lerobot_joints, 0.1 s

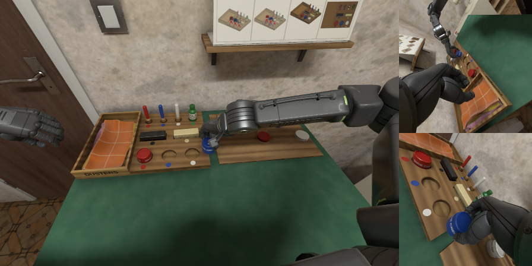R joints 104 51 -112 126 56 -56 65, 476 -122 876, 0 -1 -100, 92 39 -1, 43, tips 13 11 104, 18 67 105, 3 66 106, -10 59 102, -23 61 92. L joints 94 78 -78 105 123 -77 -72, 455 299 1001, 28 -2 -96, 9 100 1, 19, tips 16 -28 105, 18 -60 105, 3 -60 105, -10 -61 102, -23 -62 92. Torso joints 627. Base. Head -12 46. Camera 132 -16 1298, 68 -14 -72, -20 -98 0
{"right_j1.pos": 103.6, "right_j2.pos": 51.2, "right_j3.pos": -112.2, "right_j4.pos": 126.0, "right_j5.pos": 56.1, "right_j6.pos": -55.6, "right_j7.pos": 64.8, "right_grip.pos": 53, "right_thumb_x.pos": 12.8, "right_thumb_y.pos": 10.9, "right_thumb_z.pos": 104.4, "right_index_x.pos": 17.7, "right_index_y.pos": 67.5, "right_index_z.pos": 105.3, "right_middle_x.pos": 3.4, "right_middle_y.pos": 65.6, "right_middle_z.pos": 105.6, "right_ring_x.pos": -10.1, "right_ring_y.pos": 59.2, "right_ring_z.pos": 101.9, "right_little_x.pos": -23.1, "right_little_y.pos": 61.2, "right_little_z.pos": 91.9, "left_j1.pos": 94.0, "left_j2.pos": 77.6, "left_j3.pos": -78.2, "left_j4.pos": 105.0, "left_j5.pos": 123.3, "left_j6.pos": -76.9, "left_j7.pos": -72.2, "left_grip.pos": 24, "left_thumb_x.pos": 15.7, "left_thumb_y.pos": -28.3, "left_thumb_z.pos": 104.9, "left_index_x.pos": 17.9, "left_index_y.pos": -59.8, "left_index_z.pos": 105.4, "left_middle_x.pos": 3.3, "left_middle_y.pos": -59.9, "left_middle_z.pos": 105.1, "left_ring_x.pos": -10.4, "left_ring_y.pos": -60.6, "left_ring_z.pos": 101.9, "left_little_x.pos": -23.0, "left_little_y.pos": -62.1, "left_little_z.pos": 92.0, "t1.pos": 626.6, "forward.pos": 0.0, "left.pos": 0.0, "turn_left.pos": 0.0, "pan.pos": -11.6, "tilt.pos": 45.9}

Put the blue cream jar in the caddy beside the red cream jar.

{"right_j1.pos": 102.5, "right_j2.pos": 39.0, "right_j3.pos": -110.3, "right_j4.pos": 122.0, "right_j5.pos": 54.7, "right_j6.pos": -60.2, "right_j7.pos": 74.8, "right_grip.pos": 35, "right_thumb_x.pos": 14.3, "right_thumb_y.pos": 32.5, "right_thumb_z.pos": 100.4, "right_index_x.pos": 17.3, "right_index_y.pos": 53.4, "right_index_z.pos": 103.3, "right_middle_x.pos": 3.6, "right_middle_y.pos": 57.6, "right_middle_z.pos": 104.0, "right_ring_x.pos": -10.1, "right_ring_y.pos": 59.9, "right_ring_z.pos": 101.9, "right_little_x.pos": -23.1, "right_little_y.pos": 61.1, "right_little_z.pos": 91.8, "left_j1.pos": 94.0, "left_j2.pos": 77.7, "left_j3.pos": -78.2, "left_j4.pos": 105.0, "left_j5.pos": 123.4, "left_j6.pos": -77.0, "left_j7.pos": -72.2, "left_grip.pos": 23, "left_thumb_x.pos": 15.8, "left_thumb_y.pos": -28.3, "left_thumb_z.pos": 104.9, "left_index_x.pos": 17.7, "left_index_y.pos": -59.6, "left_index_z.pos": 105.6, "left_middle_x.pos": 3.3, "left_middle_y.pos": -59.7, "left_middle_z.pos": 105.3, "left_ring_x.pos": -10.4, "left_ring_y.pos": -60.6, "left_ring_z.pos": 101.9, "left_little_x.pos": -23.0, "left_little_y.pos": -62.2, "left_little_z.pos": 92.0, "t1.pos": 625.8, "forward.pos": 0.0, "left.pos": 0.0, "turn_left.pos": 0.0, "pan.pos": -11.5, "tilt.pos": 45.9}
